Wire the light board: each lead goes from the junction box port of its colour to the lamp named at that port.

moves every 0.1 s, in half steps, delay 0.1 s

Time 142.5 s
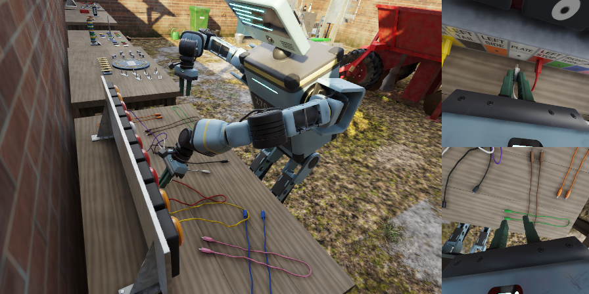C535 R469618527495600493420500560032e488566605 L460662411451583474453500588012e543579387

hold
L489500494
L481500490
L481500490
L484500491
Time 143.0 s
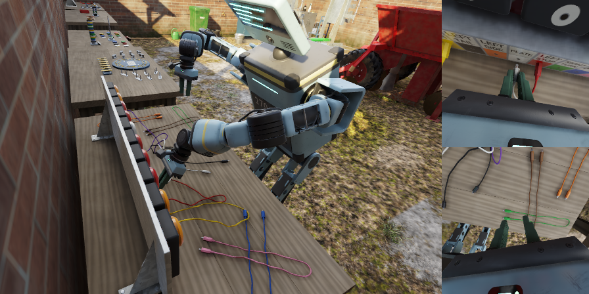C535 R469618527495600493420500560032e488566605 L458662410451583474453500588012e542580388

L486500492
L488500493
L486500492
L482500490
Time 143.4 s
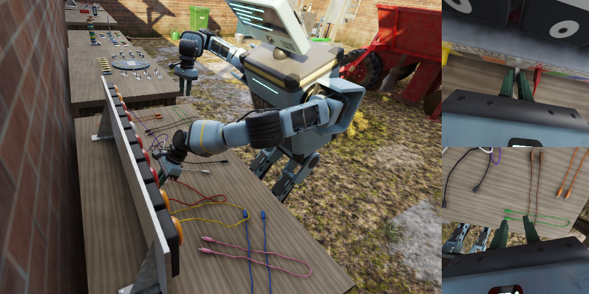C535 R469618527495600493420500560032e488566605 L455662408451583474453500588012e542580389

hold
hold
hold
L490500493
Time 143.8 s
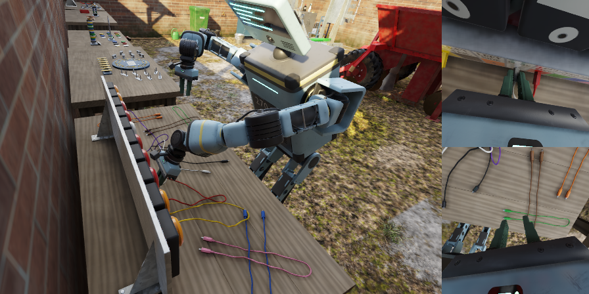C535 R469618527495600493420500560032e488566605 L454662408452584474453500588012e541581390

hold
L482500490
L475500487
hold
L479498489
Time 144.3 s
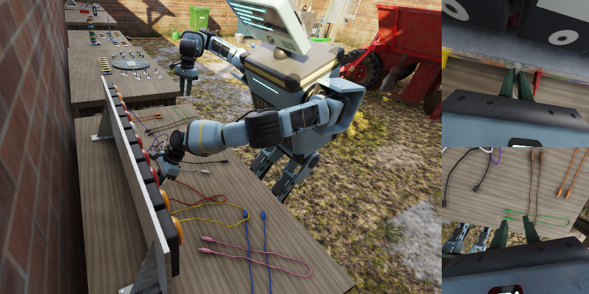C535 R470618527494600493420500560032e488566605 L454662407453584474453500588012e541581390

L491498495
L502498501
L505498503
hold
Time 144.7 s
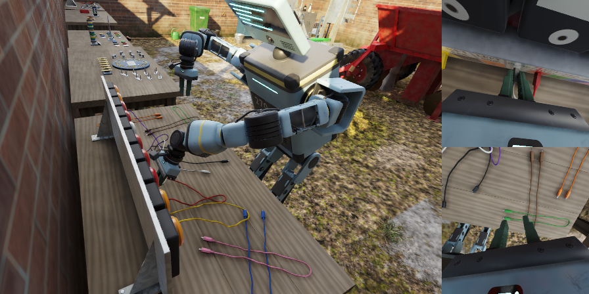C535 R469618527495600493420500560032e488566605 L454662407452583474453500588012e541581390

hold
hold
L503498504500500500520
hold
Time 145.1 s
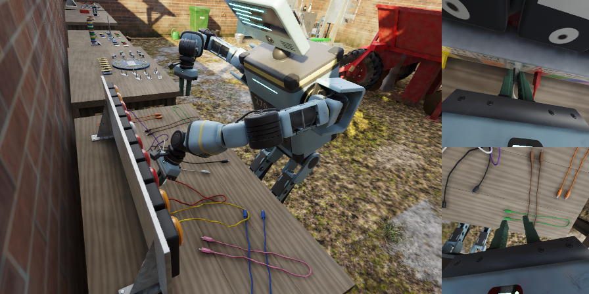C535 R469618527495600493420500560032e488566605 L454662407451583474453500588012e541581389

hold
hold
L504496502
L514468508
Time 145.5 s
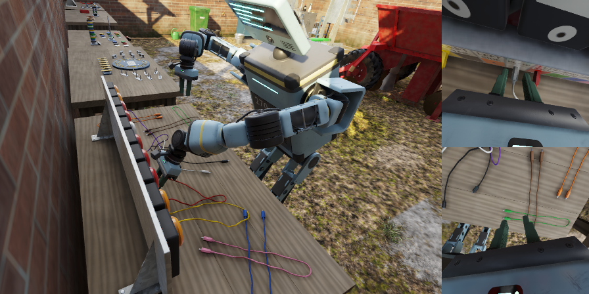C535 R469618527495600493420500560032e488566605 L454662408451583474453500588032e541581389

L528438515502498501500
L542416523507488499500
L550412529513478498500e526436482
L550420529522464496500e519446490
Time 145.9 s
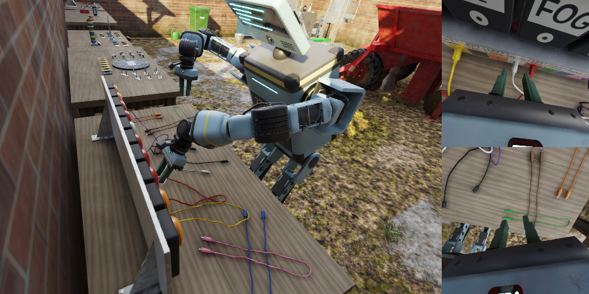C535 R469618527495600493420500560032e488566605 L460650411452584474449498586032e545572386

L549436531528452495500
L547452527529444493500
L540462526529440493500
L537472524529438493500
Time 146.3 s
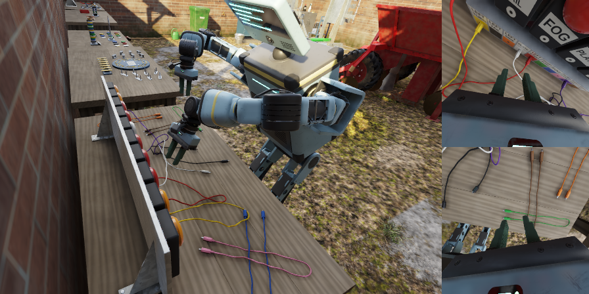C535 R469618527495600493420500560032e488566605 L471635418462590476424485563032e549563384

L533478523525438491500
L532482520524436490500e495488509
L532486522521436491500
L530490521516436491500
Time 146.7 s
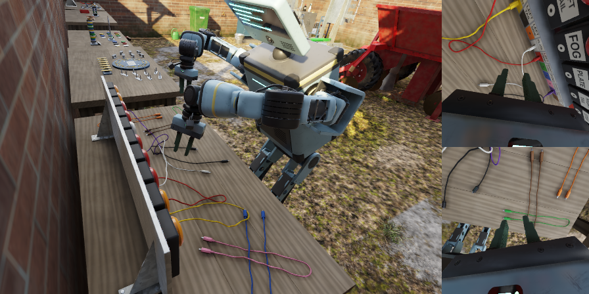C535 R469618527495600493420500560032e488566605 L479630423479596481403482517032e549561385

L530494521513434489500
L528498520511434488500
L528500520509434487500
L528502520507432488500
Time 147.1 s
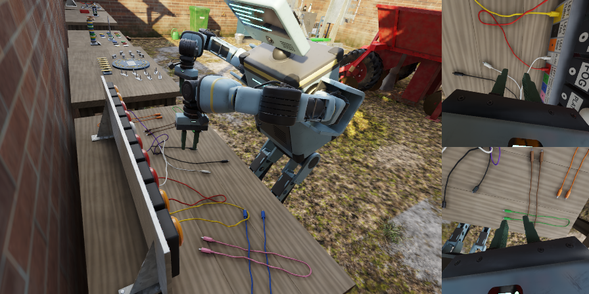C535 R469618527495600493420500560032e488566605 L486628428495599485406490466032e547561387

L528504520502432488500e490494515
L528506520499434486500
L530508521497434485500
L530514521497436485500
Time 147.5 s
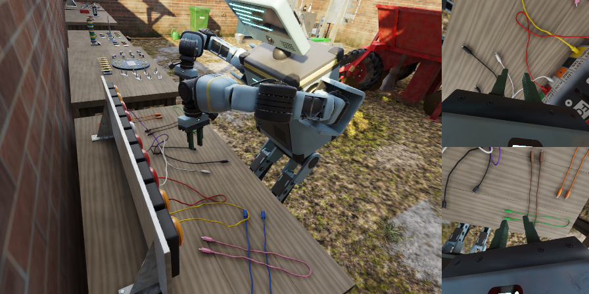C535 R469618527495600493420500560032e488566605 L492629432512599489435499424032e544560390

L530518521494440485500
L532522522493452487500
L530524521494464490500
L518516512497482494500
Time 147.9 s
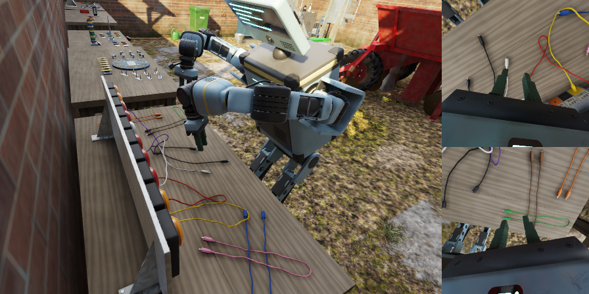C535 R469618527495600493420500560032e488566605 L499633437526596494474501403032e542562392

hold
L500500500500500500500
hold
hold
L500524504499498493500
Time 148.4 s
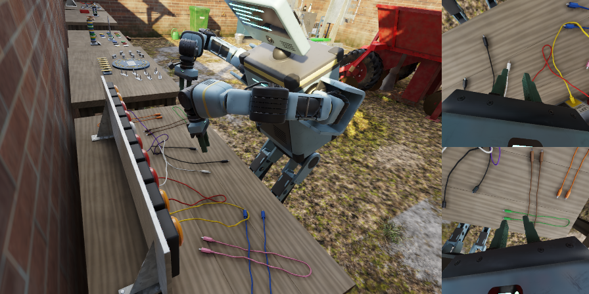C535 R469618527495600493420500560032e488566605 L501635439529596495483500402032e542563392

L501548512498496483500
L504564514496494473500
L502566513495494468500
L501572510496494470500
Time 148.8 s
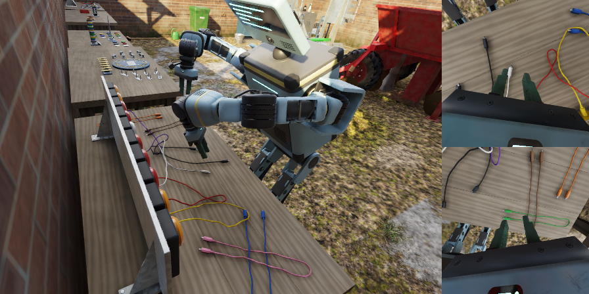C535 R469618527495600493420500560032e488566605 L501646441544590494486500401032e537571398

L502572508498496478500
L503570504497498489500
L501564503e492536523
L499552502
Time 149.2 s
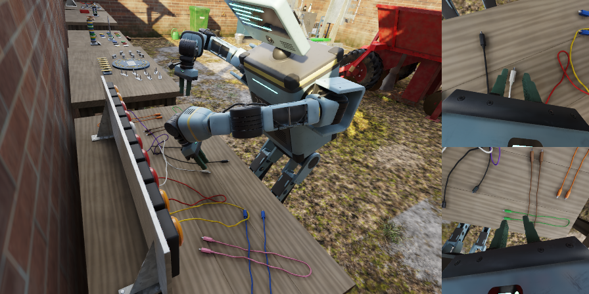C535 R469618527495600493420500560032e488566605 L502661442556583494489500401032e531585407

L502540501
L500526500
L500514500
L498506499
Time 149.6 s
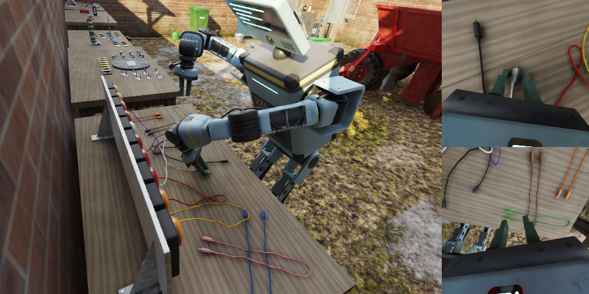C535 R469618527495600493420500560032e488566605 L502669443556583494489500401032e531590410

hold
hold
hold
L500504500500500500468
hold
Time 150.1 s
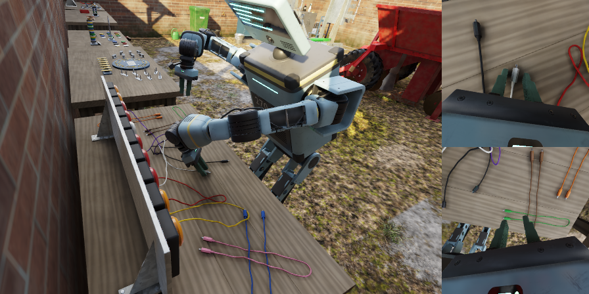C535 R469618527495600493420500560032e488566605 L502669443556583494489500401032e531591410

hold
hold
hold
hold
L498486499
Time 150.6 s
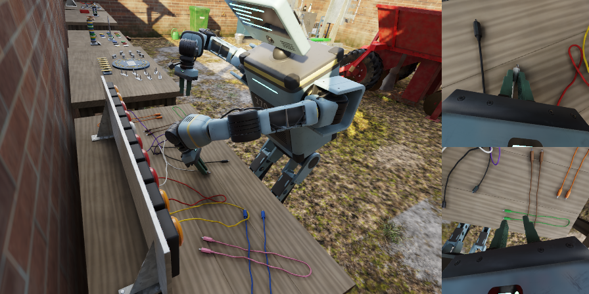C535 R469618527495600493420500560032e488566605 L502669443556583494489500401012e531591410

L492450498502502501500
L483414498506510506500
L476400498512522511500
L469404499517536514500
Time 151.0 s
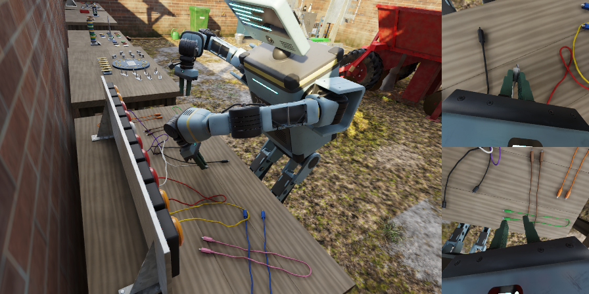C535 R469618527495600493420500560032e488566605 L500659442554584493485502401012e531584408

L464420499520548518500
L464438499521554520500
L464452499519558519500
L464462499516562520500e508466493
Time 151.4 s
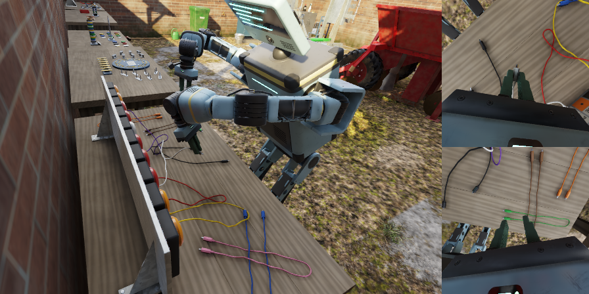C535 R469618527495600493420500560032e488566605 L493641442539591490452511413012e533572405

L464470499515562519500
L464474499510564519500
L464480499507564520500
L463484496504564518500
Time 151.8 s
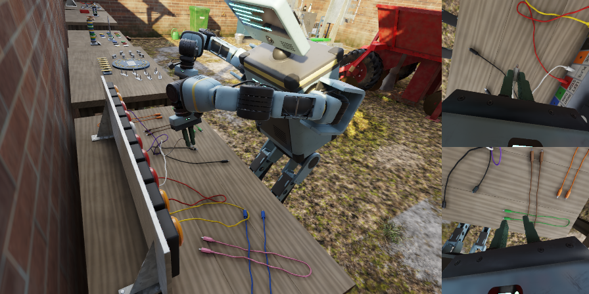C535 R469618527495600493420500560032e488566605 L485633442519597486416509447012e535567403

L463486496500566516500
L462490498496566516500
L462494498493566517500
L461496497489566517500
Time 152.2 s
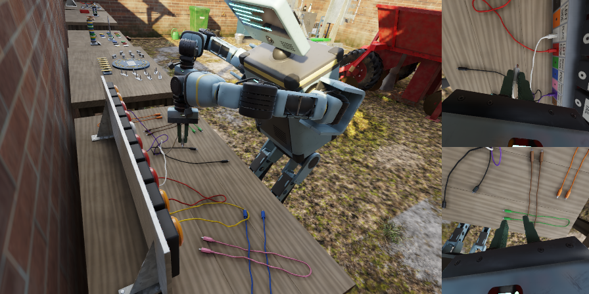C535 R469618527495600493420500560032e488566605 L476630441498598481400497494012e536565402

L459498496485564515500
L457500495483564514500e501490503
L455504494481562515500
L451508494477560513500
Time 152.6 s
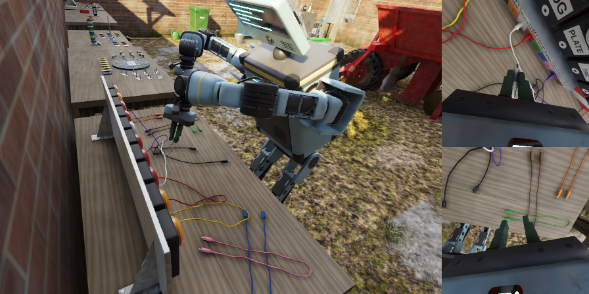C535 R469618527495600493420500560032e488566605 L467630440477595478411488544012e536563401

L447516492473560513500
L439518487471554512500
L429526484475546509500
L428532482481532506500
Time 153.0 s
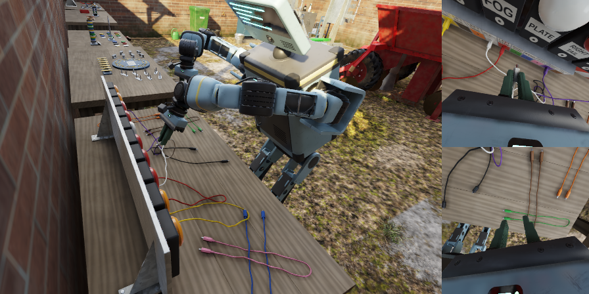C535 R469618527495600493420500560032e488566605 L455632438457587474440494580012e535565403

L438532480491514504500
L458524484
L482510490
L496502498500500500500
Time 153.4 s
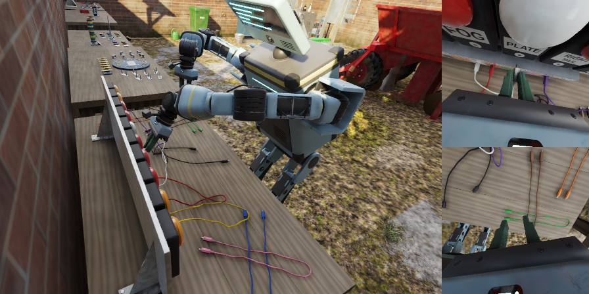C535 R469618527495600493420500560032e488566605 L442639434451583473452500588012e531572408

L502500501
hold
hold
hold
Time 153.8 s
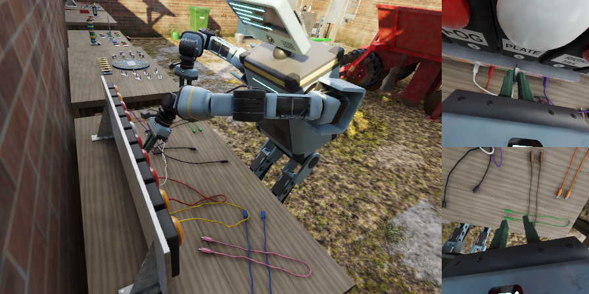C535 R469618527495600493420500560032e488566605 L442639434451583473453500588012e531572409

L493500496
L485500494
L483502493
L485500494
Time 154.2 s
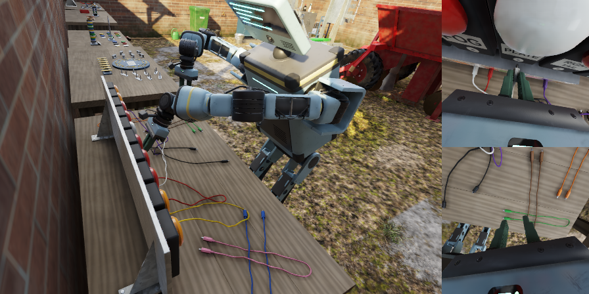C535 R469618527495600493420500560032e488566605 L440639433451583474453500588012e531573410

L488500493
L488500493
L486502492
L484502491
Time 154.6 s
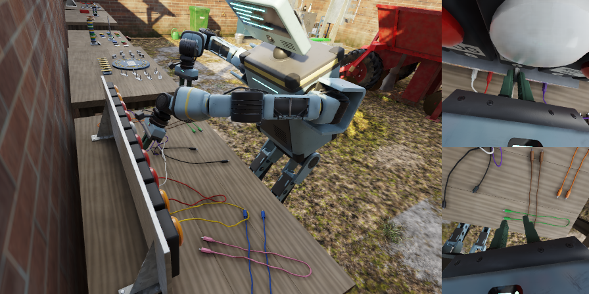C535 R469618527495600493420500560032e488566605 L437639432451583473452500588012e530574411

L486502492
hold
hold
hold
L482500490
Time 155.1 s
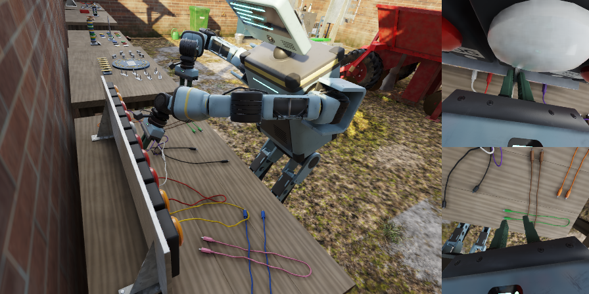C535 R470618527494600493420500560032e488566605 L437639431452584474452500588012e530575412

L475500487
L479500489
L481500490
L493500496
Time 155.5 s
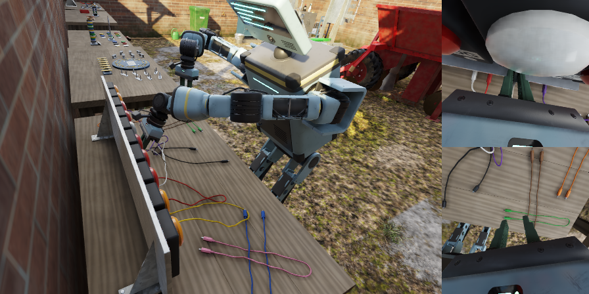C535 R470618527494600493420500560032e488566605 L436639431453584474452500588012e529576413

L504498502
L507498504
hold
hold
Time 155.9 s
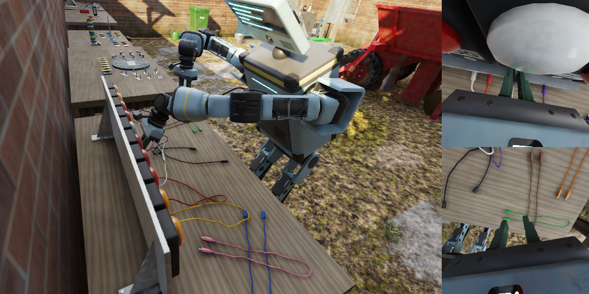C535 R469618527495600493420500560032e488566605 L436639431451583473452500588012e530575411

hold
L506498506500500500520
hold
hold
